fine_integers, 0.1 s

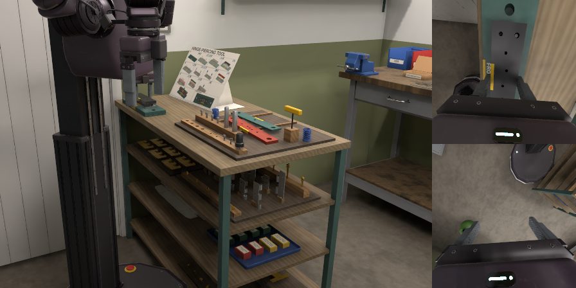R 337 -369 1157, 0 0 -100, 0 100 0, 110. L -252 668 876, -1 1 -100, 64 77 0, 56. Base. Camera 780 -1169 1361, -32 89 -33, 94 34 1
33698,-36938,115711,0,-31408,4,11000,-25183,66766,87552,-10666,-29381,-106,5591,0,0,0

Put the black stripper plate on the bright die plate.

33711,-36973,115687,1,-31394,-7,11000,-25206,66747,86992,-10645,-29345,-112,4596,1,1,2
